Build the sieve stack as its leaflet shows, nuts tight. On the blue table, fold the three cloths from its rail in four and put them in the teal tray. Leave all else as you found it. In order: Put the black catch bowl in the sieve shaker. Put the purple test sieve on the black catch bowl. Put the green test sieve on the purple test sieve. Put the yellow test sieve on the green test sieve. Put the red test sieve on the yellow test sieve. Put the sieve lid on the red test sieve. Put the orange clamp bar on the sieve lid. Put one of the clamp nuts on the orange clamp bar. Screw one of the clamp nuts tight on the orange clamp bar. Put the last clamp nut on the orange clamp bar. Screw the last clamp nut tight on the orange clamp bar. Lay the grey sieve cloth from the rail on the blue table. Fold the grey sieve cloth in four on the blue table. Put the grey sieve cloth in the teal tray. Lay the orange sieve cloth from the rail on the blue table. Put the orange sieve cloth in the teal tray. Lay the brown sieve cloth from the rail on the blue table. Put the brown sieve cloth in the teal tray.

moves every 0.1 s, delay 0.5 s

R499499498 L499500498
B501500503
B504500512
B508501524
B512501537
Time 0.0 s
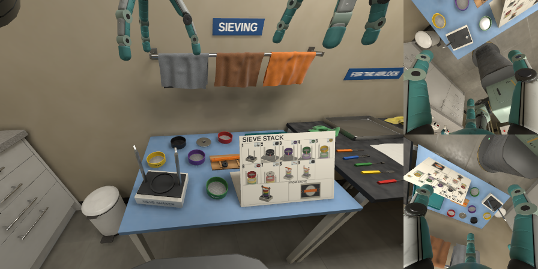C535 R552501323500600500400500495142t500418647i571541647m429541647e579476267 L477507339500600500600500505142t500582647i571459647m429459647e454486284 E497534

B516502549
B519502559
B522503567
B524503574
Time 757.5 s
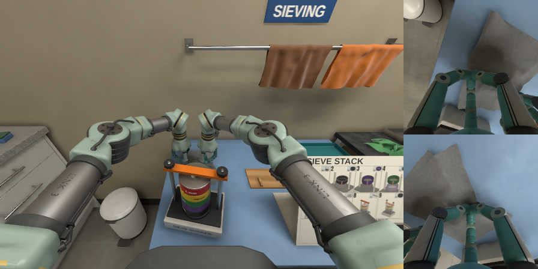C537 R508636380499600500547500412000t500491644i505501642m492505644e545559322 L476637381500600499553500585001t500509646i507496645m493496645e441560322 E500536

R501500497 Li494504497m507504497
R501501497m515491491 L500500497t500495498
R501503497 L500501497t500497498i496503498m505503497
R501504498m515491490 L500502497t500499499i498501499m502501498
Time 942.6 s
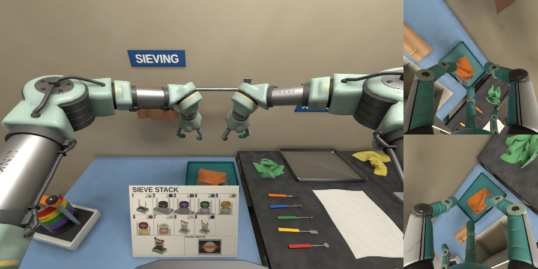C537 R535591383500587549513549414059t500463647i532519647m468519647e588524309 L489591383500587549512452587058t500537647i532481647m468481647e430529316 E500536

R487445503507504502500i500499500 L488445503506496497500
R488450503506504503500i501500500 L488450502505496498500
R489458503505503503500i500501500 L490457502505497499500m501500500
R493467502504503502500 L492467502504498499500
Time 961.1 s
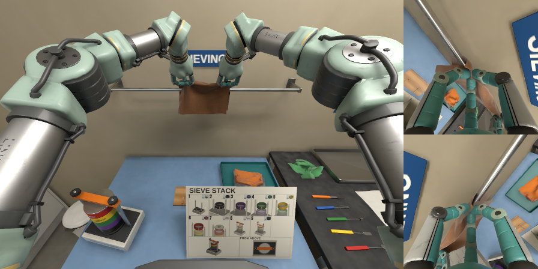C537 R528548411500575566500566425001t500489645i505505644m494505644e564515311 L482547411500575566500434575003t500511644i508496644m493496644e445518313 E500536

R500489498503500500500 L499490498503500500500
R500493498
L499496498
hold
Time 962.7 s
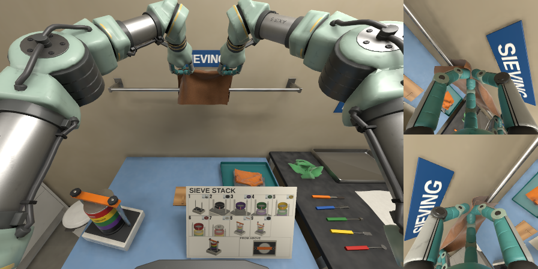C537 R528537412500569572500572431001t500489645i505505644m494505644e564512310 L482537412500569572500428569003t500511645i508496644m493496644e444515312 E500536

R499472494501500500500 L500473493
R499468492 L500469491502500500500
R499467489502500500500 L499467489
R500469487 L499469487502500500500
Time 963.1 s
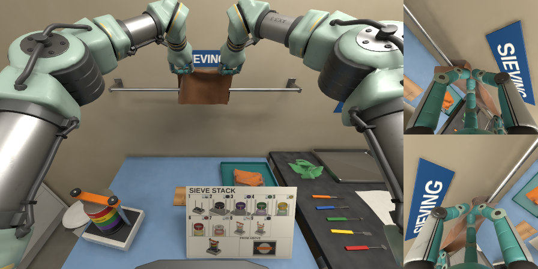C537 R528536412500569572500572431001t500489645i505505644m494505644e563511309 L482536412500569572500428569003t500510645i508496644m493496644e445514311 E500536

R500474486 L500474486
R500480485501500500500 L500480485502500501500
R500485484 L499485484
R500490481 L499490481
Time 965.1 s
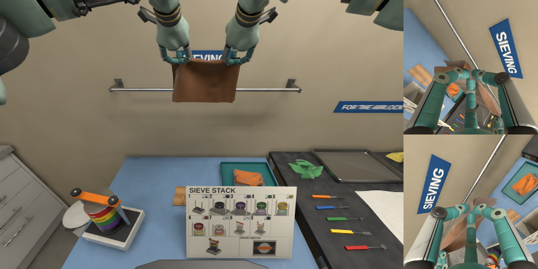C537 R528525384501573568500568427001t500489645i505505644m494505644e578497296 L482525385500573569500431573003t500510645i508496644m493496644e429499300 E500536

R500538496496500500500 L500538496496500500500
R500534497496500500500 L500534497497500500500
R500529497 L500528498497500500500
R500522498498500500500 L500522498
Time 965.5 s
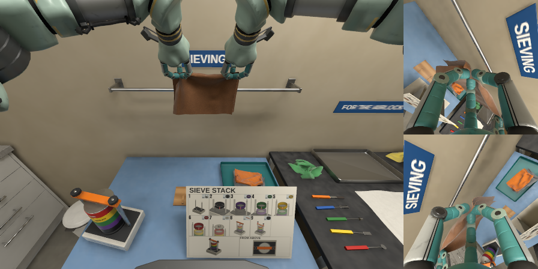C537 R528536382501577564500564423001t500489645i505505644m494505644e581501298 L482536383500577564501436577003t500510645i508496644m493496644e426504303 E500536

R500515498 L500515498
R500507498499500500500 L499507498
hold
hold
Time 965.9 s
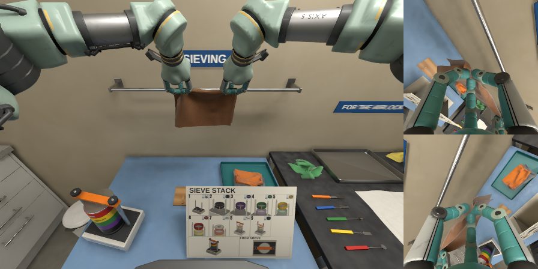C537 R528549382500580560500560420001t500489645i505505644m494505644e583506301 L482550382500580560500440580003t500510645i508496644m493496644e424509305 E500536

hold
hold
hold
hold
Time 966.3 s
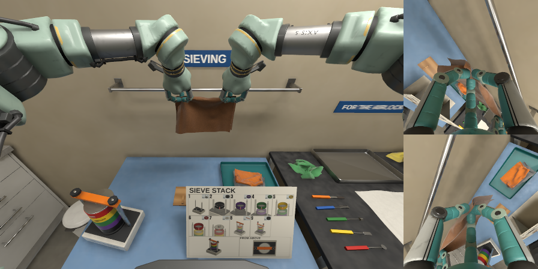C537 R528555381500581559500559419001t500489645i505505644m494505644e583507302 L482555382500581559500441581003t500510645i508496644m493496644e423511306 E500536

R500499500 L501499500
hold
hold
hold
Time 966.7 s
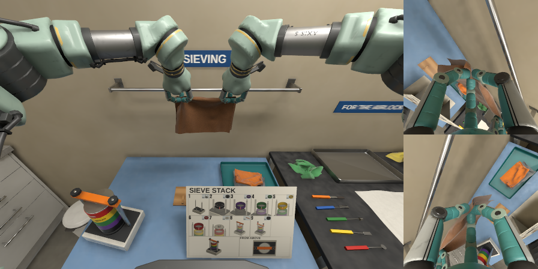C537 R528555381500581558500558419001t500489645i505505644m494505644e583507302 L481555382500581559500441581003t500510645i508496644m493496644e423511307 E500536

hold
hold
hold
B500502500
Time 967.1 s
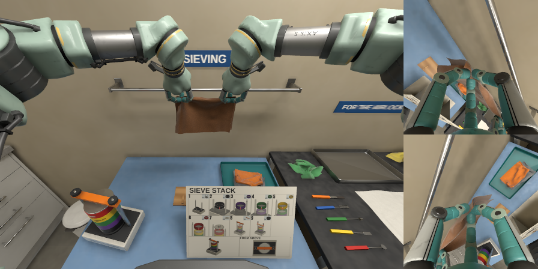C537 R528555382500581558500558419001t500489645i505505644m494505644e583508303 L482555382500581559501441581003t500510645i508496644m493496644e424511307 E500536

B500508500
B500517500
B500526500
B500535500
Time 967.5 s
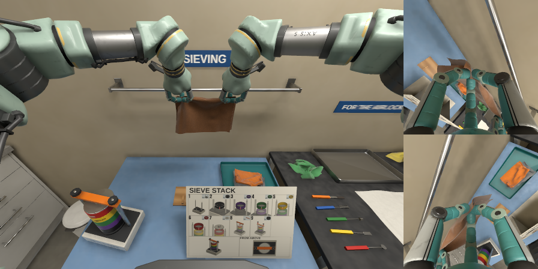C537 R528555382500581558500558419001t500489645i505505644m494505644e583508303 L482555382500581559501441581003t500510645i508496644m493496644e424511307 E500536

B501543500
B501550500
B501556500
B500561500
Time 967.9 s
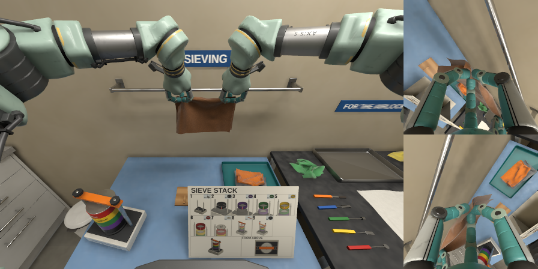C537 R527555382500581558500558419001t500489645i505505644m494505644e580508303 L481555382500581559501441581003t500510645i508496644m493496644e421511307 E500536

B500564500
B500566500
B501568500
B501568500
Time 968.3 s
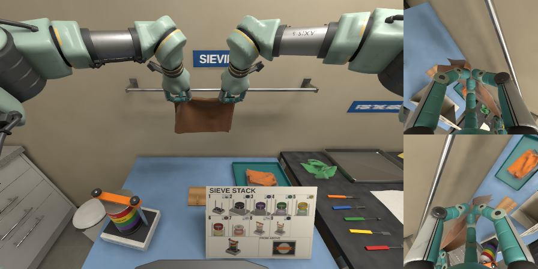C537 R528555382500581558500558419001t500489645i505505644m494505644e582508303 L481555382500581559500441581003t500510645i508496644m493496644e423511307 E500536

B501566500
B500563500
B500559500
B501553500
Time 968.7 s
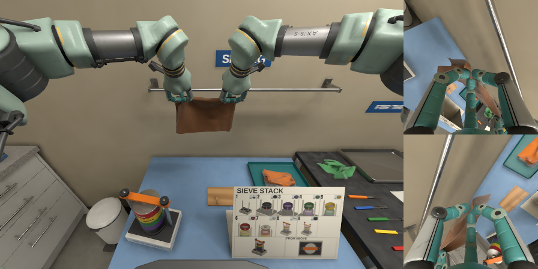C537 R528555382500581558500558419001t500489645i505505644m494505644e583508303 L482555382500581559501441581003t500510645i508496644m493496644e423511307 E500536

B501546500
B500539500
B500531500
B500522500
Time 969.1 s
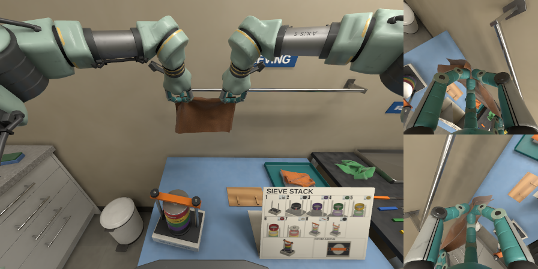C537 R528555382501581558500558419001t500489645i505505644m494505644e584508302 L482555382501581559500441581003t500510645i508496644m493496644e425511306 E500536

B500513500
hold
hold
hold
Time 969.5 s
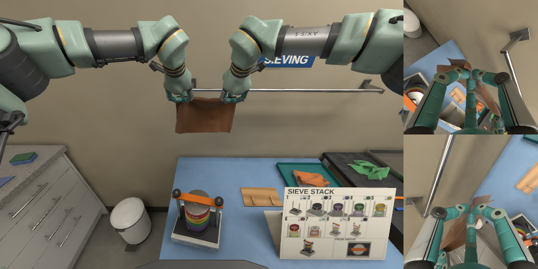C537 R529555382501581558500558419001t500489645i505505644m494505644e585508302 L482555382501581559500441581003t500510645i508496644m493496644e426511307 E500536

hold
hold
hold
hold
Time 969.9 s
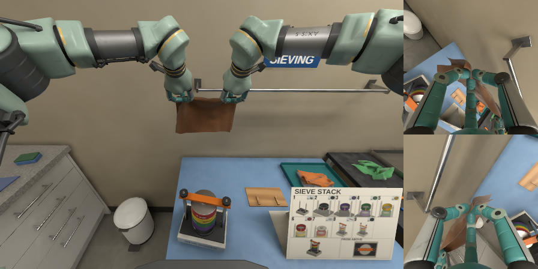C537 R529555382501581558500558419001t500489645i505505644m494505644e584508302 L482555382500581559500441581003t500510645i508496644m493496644e425511307 E500536

hold
hold
hold
hold
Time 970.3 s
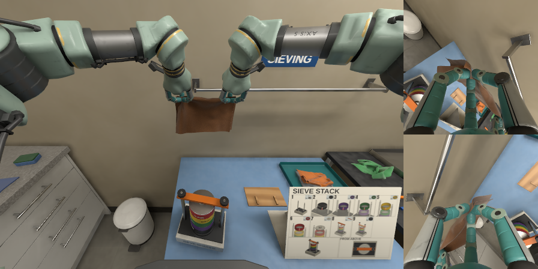C537 R528555382500581558500558419001t500489645i505505644m494505644e583508303 L482555382500581559501441581003t500510645i508496644m493496644e423511307 E500536

R500501498 L500501498
R500505498e498509503 L499505498e502509502
R500512498e498517503 L499512498e502516502
R500520499e498524503 L500520499e503524502
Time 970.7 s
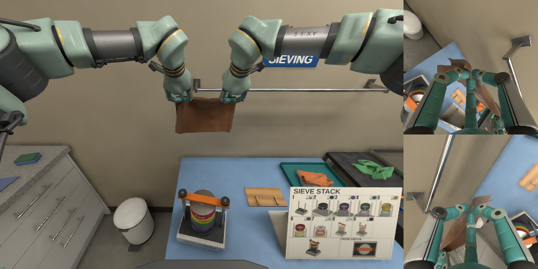C537 R528555382500581558500558419001t500489645i505505644m494505644e583508303 L482555382500581559500441581003t500510645i508496644m493496644e424511307 E500536

R500527499e498529503 L500527499e502529503
R500529499e498530503 L500529499e502531503
R500529498e498531503 L500529498e501531503
R500526498e498530503 L500526498e502530502
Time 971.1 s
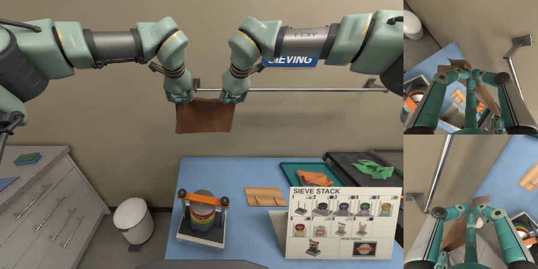C537 R528556382500581558500558419001t500489645i505505644m494505644e583508303 L482556382500581559500441581003t500510645i508496644m493496644e424511307 E500536

R500524498e498529502 L500524498e502529502
R500523498e497528502 L500524498e502529502
R500524498e497529502 L500524498e502529502
R500524499e497529503 L500525498e503529502
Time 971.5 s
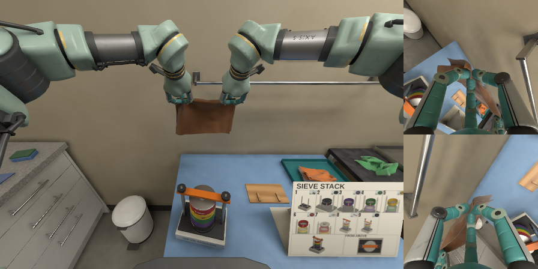C537 R528557382500581558500558419001t500489645i505505644m494505644e583509303 L482557382500581559501441581003t500510645i508496644m493496644e423512307 E500536

R499525499e497529503 L500524499e503528502
R499524499e497528503 L500523499e502527502
R500523498e498527502 L500522499e502527502
R500523498e498527502 L500523498e502528502
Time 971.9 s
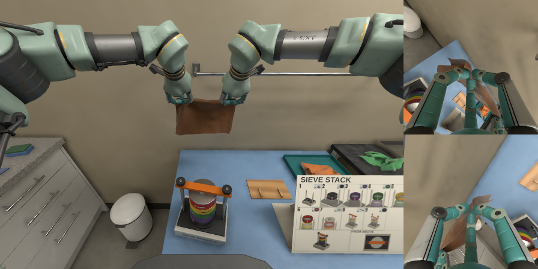C537 R528557382500581558500558419001t500489645i505505644m494505644e583508303 L482557382500581559500441581003t500510645i508496644m493496644e423512307 E500536

R500524498e498528502 L499525498e502528502
R500523499e497528502 L500524498e502528502
R500520499e497526502 L499520499e503526501
R500513499e497521501 L500513499e503521501
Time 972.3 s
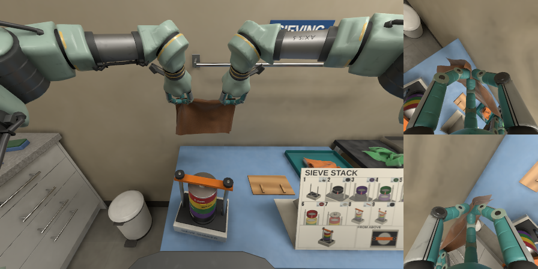C537 R528557382500581558500558419001t500489645i505505644m494505644e583509303 L482557382500581559501441581003t500510645i508496644m493496644e424512307 E500536

R500506498
L500501498
hold
hold
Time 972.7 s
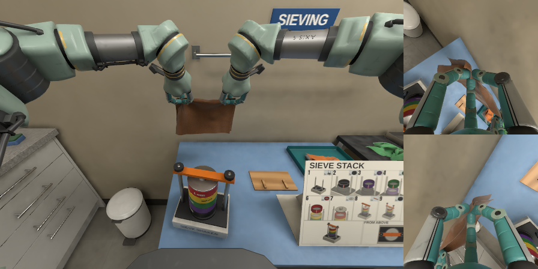C537 R528556382500581558500558419001t500489645i505505644m494505644e583508303 L482556382500581559501441581003t500510645i508496644m493496644e424512307 E500536

hold
hold
hold
hold
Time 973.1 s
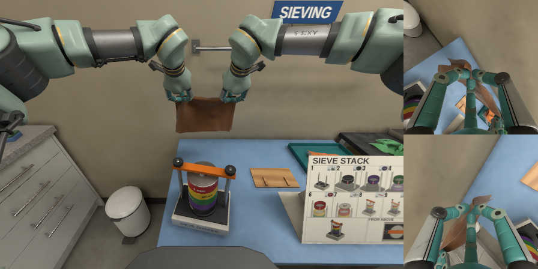C537 R528555382500581558500558419001t500489645i505505644m494505644e583508303 L482555382500581559501441581003t500510645i508496644m493496644e424511307 E500536

hold
hold
hold
hold
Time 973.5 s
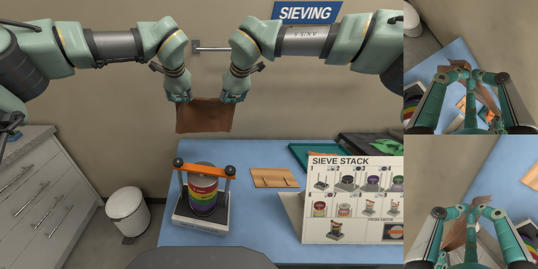C537 R528555382500581558500558419001t500489645i505505644m494505644e583508303 L482555382500581559501441581003t500510645i508496644m493496644e424511307 E500536

hold
hold
hold
hold
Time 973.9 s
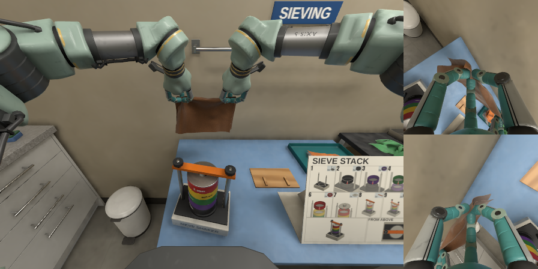C537 R528555382500581558500558419001t500489645i505505644m494505644e583508303 L482555382500581559501441581003t500510645i508496644m493496644e424511307 E500536

hold
hold
hold
hold
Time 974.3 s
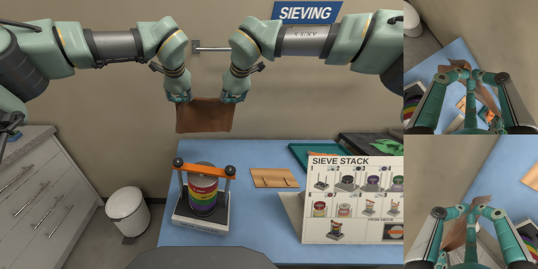C537 R528555382500581558500558419001t500489645i505505644m494505644e583508303 L482555382500581559500441581003t500510645i508496644m493496644e424511307 E500536

B502500497
B507501491
B509502488
B506502492
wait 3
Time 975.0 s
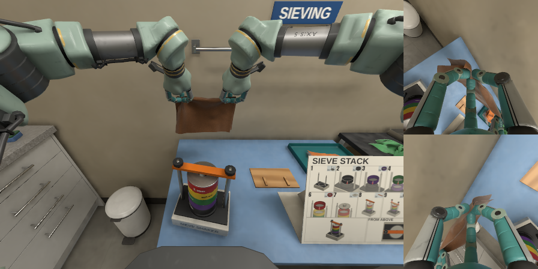C537 R528555382500581558500558419001t500489645i505505644m494505644e584508304 L482555382500581559500441581003t500510645i508496644m493496644e424511309 E500536

hold
hold
hold
hold
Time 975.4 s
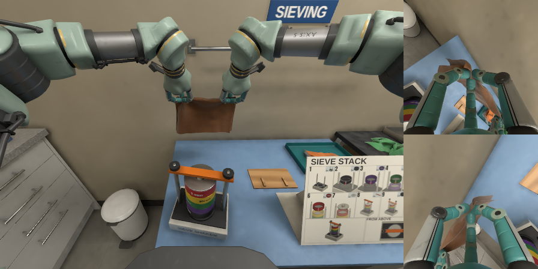C537 R528556382500581558500558419001t500489645i505505644m494505644e583508301 L482556382500581559500441581003t500510645i508496644m493496644e424511306 E500536

hold
hold
hold
L500498498
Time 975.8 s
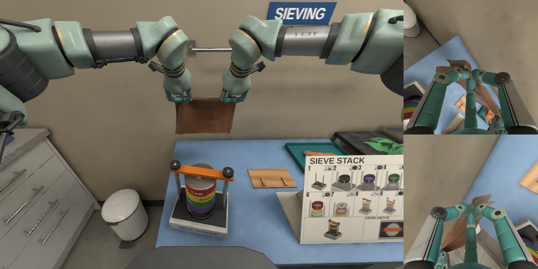C537 R528555382500581558500558419001t500489645i505505644m494505644e583508303 L482555383500581559501441581003t500510645i508496644m493496644e424511308 E500536

hold
hold
hold
hold
